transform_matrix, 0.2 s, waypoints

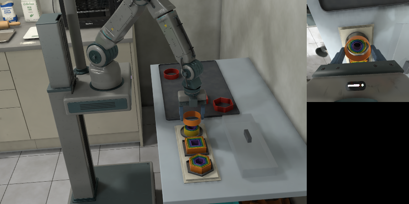R 430 -267 87, 0 0 -100, 100 0 0, 77. Base. Camera 255 -1524 949, 1 85 -52, 100 -5 -6
matrix: -0.003 1.000 -0.005 0.430 1.000 0.003 0.004 -0.267 0.004 -0.005 -1.000 0.087; gripper: 0.077
base: 0.000 0.000 0.000

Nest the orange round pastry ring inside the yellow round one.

matrix: -0.007 1.000 -0.004 0.427 1.000 0.007 -0.007 -0.274 -0.007 -0.004 -1.000 0.075; gripper: 0.072
base: 0.000 0.000 -0.001
